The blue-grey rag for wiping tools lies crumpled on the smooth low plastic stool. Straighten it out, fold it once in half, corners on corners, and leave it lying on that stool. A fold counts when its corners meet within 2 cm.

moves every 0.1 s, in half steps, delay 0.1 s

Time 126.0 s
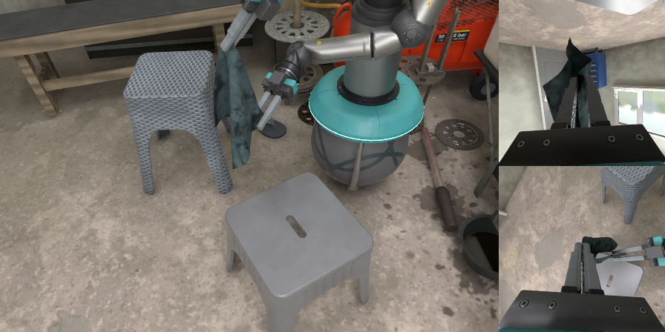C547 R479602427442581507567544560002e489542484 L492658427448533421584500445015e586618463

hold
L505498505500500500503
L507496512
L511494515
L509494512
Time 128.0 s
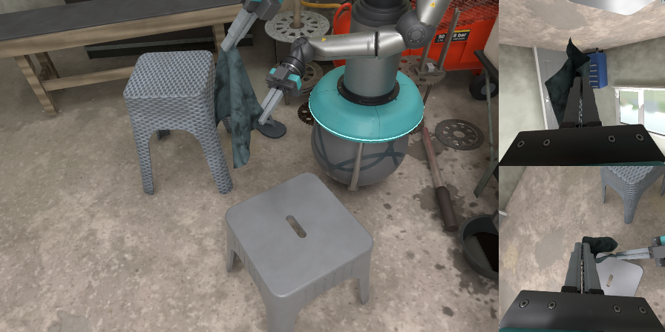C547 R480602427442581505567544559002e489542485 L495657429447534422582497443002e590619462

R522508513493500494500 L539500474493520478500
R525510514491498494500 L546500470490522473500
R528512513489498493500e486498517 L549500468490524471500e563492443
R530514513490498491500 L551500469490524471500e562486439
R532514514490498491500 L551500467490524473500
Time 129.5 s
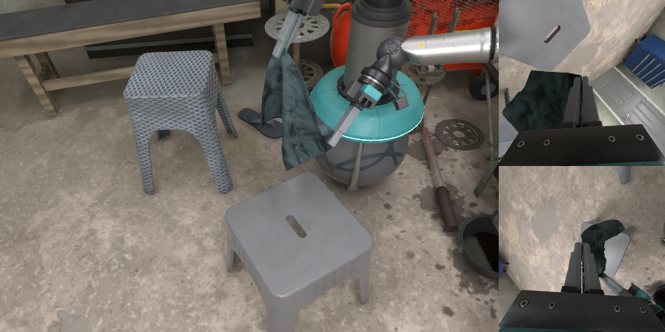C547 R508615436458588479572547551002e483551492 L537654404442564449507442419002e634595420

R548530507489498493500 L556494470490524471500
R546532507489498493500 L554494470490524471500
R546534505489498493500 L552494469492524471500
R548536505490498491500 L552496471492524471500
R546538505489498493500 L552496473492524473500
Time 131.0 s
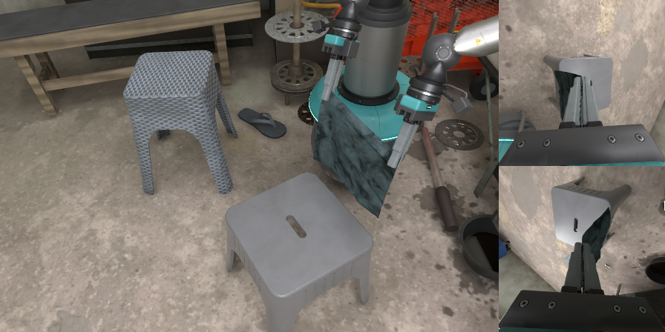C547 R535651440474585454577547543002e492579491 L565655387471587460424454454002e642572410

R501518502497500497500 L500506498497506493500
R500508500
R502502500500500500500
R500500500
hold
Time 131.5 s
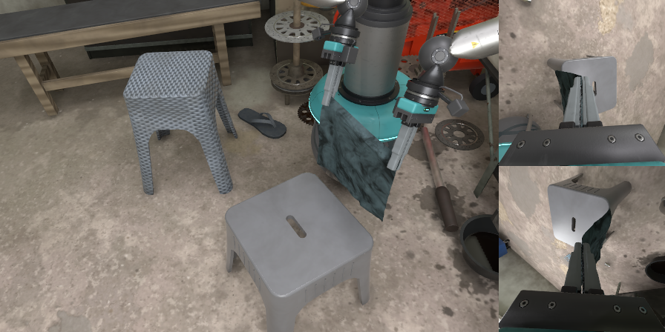C547 R536654440475585453578547542002e492581492 L565656387473588460421456457002e641573410

hold
hold
hold
hold
hold
hold
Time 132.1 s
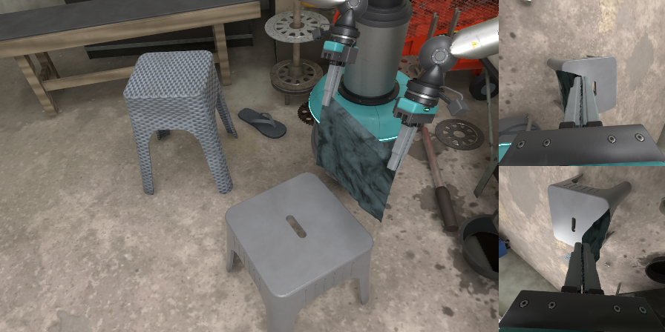C547 R536654440475585453578547542002e492580492 L565656387473588460421456457002e641573410

R505516503e507504496 L505514503
R507532504 L507532504
R496548499 L498548500
R481556492 L483556492498500501500
R461550481 L465550482497500503500
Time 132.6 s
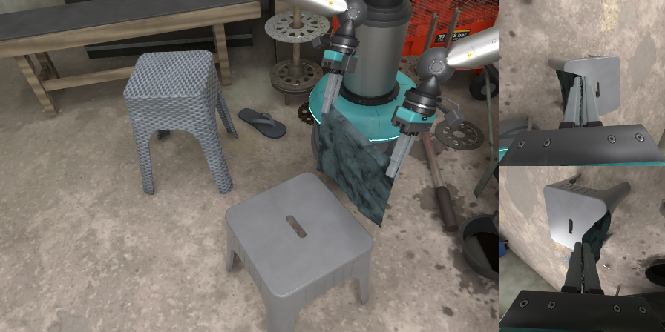C547 R535663440475585453578547542002e494584493 L564665386473587460421455457002e638578410

R448538469500500502500 L451538474497500505500
R438530465497500503500e491492504 L438528467496500507500
R436526464497500505500e494492501 L436526464494500507500
R434528466497500505500e496498501 L436526466494500507500
R438530467497500505500e500504502 L438528467496500507500
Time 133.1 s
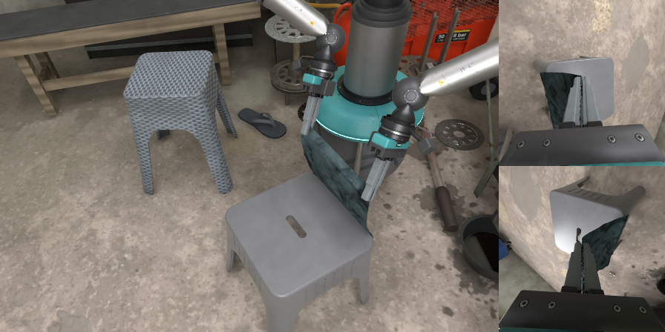C547 R519672431472583451576550542002e492584494 L549674378468584456424450459002e624587411

R440532467497500505500e506508501 L440532467496500507500
R444536468497500505500e511512498 L444536468497500505500
R448538469e515516495 L447540471497500505500
R453540472497500503500e518520494 L451540474497500505500
R458534478e518518494 L458534478497500505500
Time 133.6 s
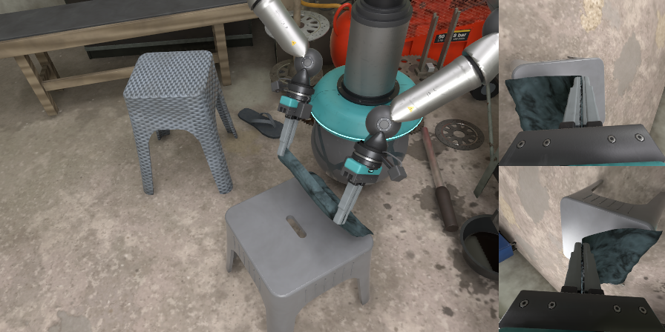C547 R504682423469580449574554540002e495587493 L534684370463581454427444460002e607595414

R467530484497500503500 L467530482
R478520487 L480520487498500501500
R487512493 L487512493
R495504497
L498502500
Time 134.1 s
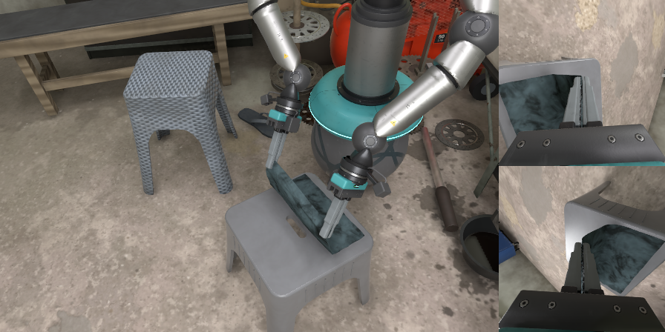C547 R498687420467579448573556540002e498590493 L529689367462580453428443460002e598598418

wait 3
R500500500
hold
hold
R505506503 L506506501500500502500
R511514507500502502500 L511514505
R520526513499502504500 L522524511497500503500
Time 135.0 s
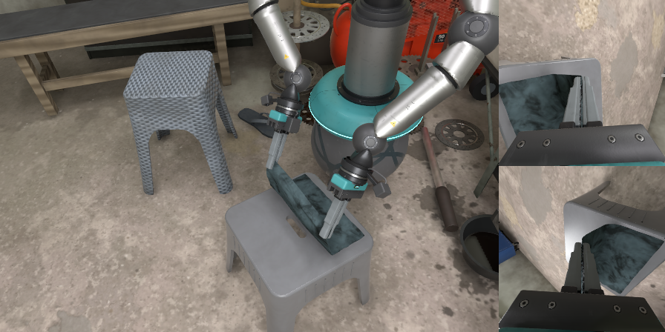C547 R499688421467579449573556539002e499591493 L530691367461580453429442460002e599599419

R528534519497500505500 L527532517497502503500
R536538523497500505500 L534538520499502504500
R538538521499502506500e540542515 L534536520499500506500
R538540521499502506500 L537534519499500506500
R536538523498502508500 L532532520499502504500
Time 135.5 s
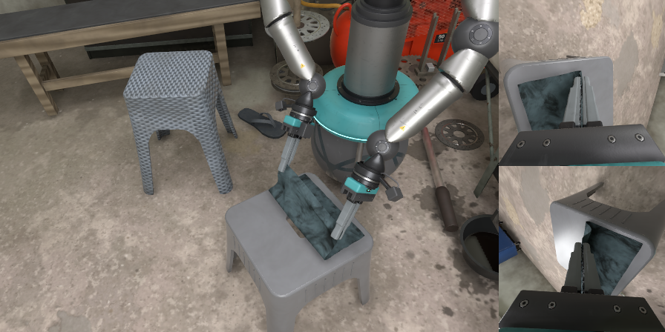C547 R508698426462577448570560538002e509601496 L539700372458577453431439462002e605605424

R535534518 L531532518499502504500
R533532518499502504500 L527528517501502504500
R529532517499500504500 L525526514501502504500
R529530517499500504500 L523524514499502504500
R523524516 L522522513499502504500
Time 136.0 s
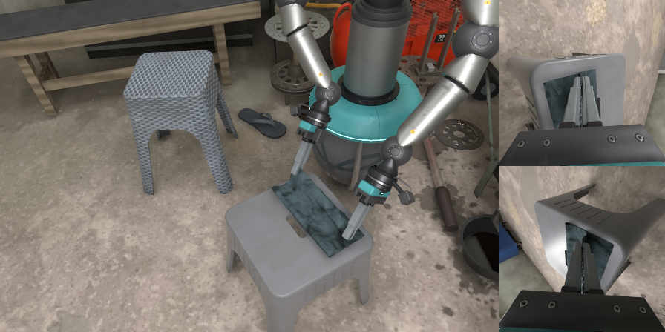C547 R517707431459574447568564537002e521609498 L546707377454576454432437463002e608610431

R520520511500502502500 L519516508
R513514507 L511512507
R509508504 L507506504
R503504503
L500500500
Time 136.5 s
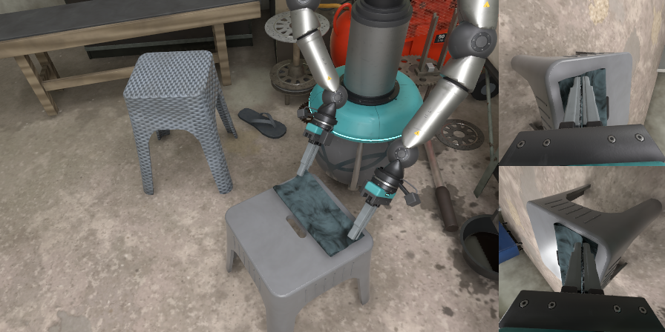C547 R520710433458574447567564536002e526611498 L549710378453575454433436463002e608612435

hold
L498500500501500502500
hold
hold
hold
hold
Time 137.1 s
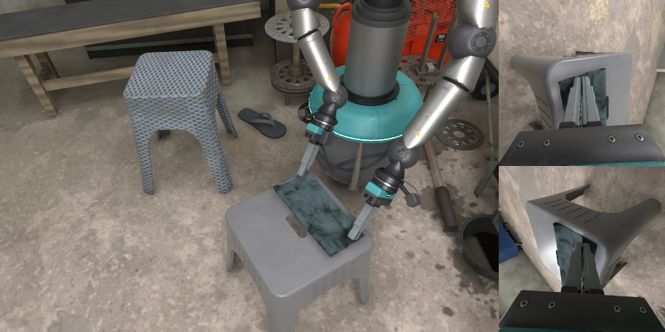C547 R520710433458574447567564536002e526611498 L549710378453575454433435463002e608612435

hold
L498498500
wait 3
R500498500500500500511 L500498500500502500513
R500496500 L500496500
hold
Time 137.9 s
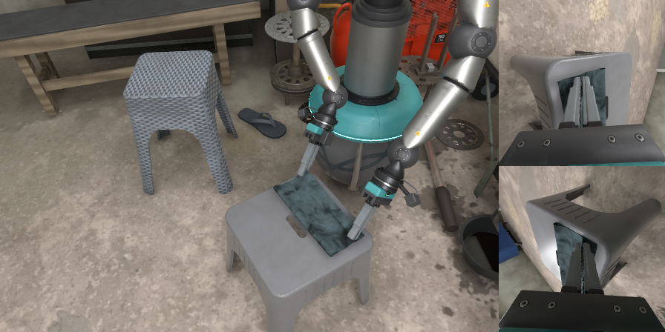C547 R520710433458574447567564536009e525611498 L549710378452575455433436463011e608612434

L502500500
L502500500
R503496503 L503496503
R508488508 L509488506
R513482515 L516482512
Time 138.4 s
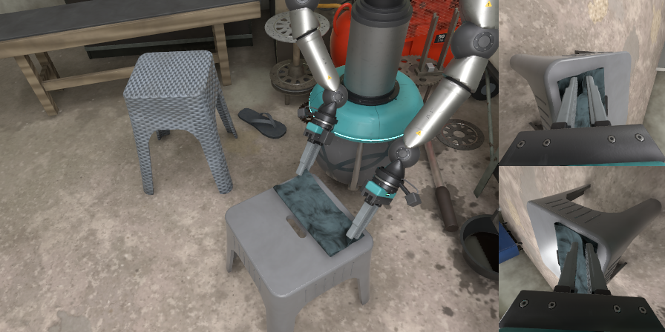C547 R521709433458574447567564536013e524610499 L549709379452575455433435463015e612611433

R518478521 L523478518
R523472524e470492505 L527474523
R527458527 L529458525500498500500
R528440531 L531438526
R524422528 L527420525500500500500
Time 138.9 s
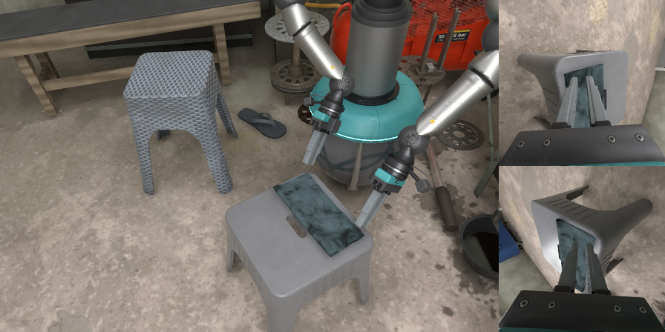C547 R527700440458574447567564536013e514608501 L556700384453575454433436463015e629605430

R519412523e450474503 L522412522e566440464
R511424515 L513424515
R504444507 L504442507
R500470500 L499470504
hold
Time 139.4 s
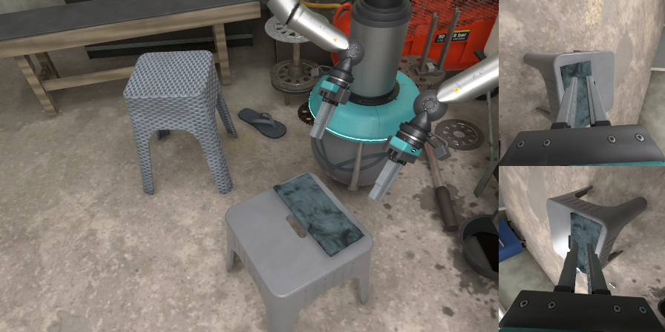C547 R530682444458574447568564536013e504602502 L560681388453575454433436463015e641594423

hold
R500500500
hold
L500498500
hold
L500500500
hold
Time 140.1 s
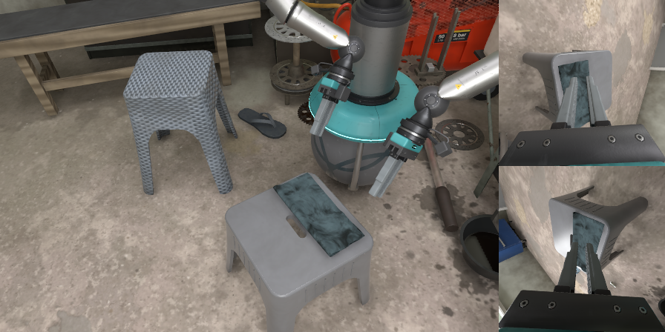C547 R530681444458574447567564536013e504602502 L560681388453575454433435463015e641594423

hold
hold
hold
hold
hold
